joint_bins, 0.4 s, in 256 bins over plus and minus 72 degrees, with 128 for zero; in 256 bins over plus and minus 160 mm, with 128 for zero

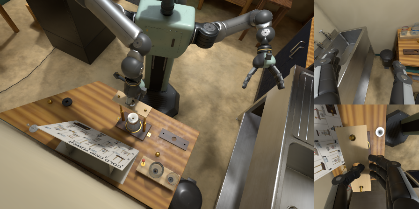R joints 145 13 -124 93 -69 52 4, 510 -79 311, -1 0 -100, -94 35 1, 9, tips 0 -14 145, 23 13 147, 0 13 146, -23 13 146. L joints 93 129 -44 142 -64 9 -172, 369 498 382, 87 11 -48, -10 -91 -39, 126, tips 0 76 145, 23 -74 147, 0 -74 147, -23 -74 147. Torso joints 604. Base. Camera 900 13 1039, -46 2 -89, -13 99 9

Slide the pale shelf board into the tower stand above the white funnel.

124 130 129 132 131 123 133 0 128 128 128 128 128 128 128 128 128 128 128 128 128 128 128 128 128 128 128 255 128 128 128 128 128 128 128 128 128 128 128 128 127 128 128 128
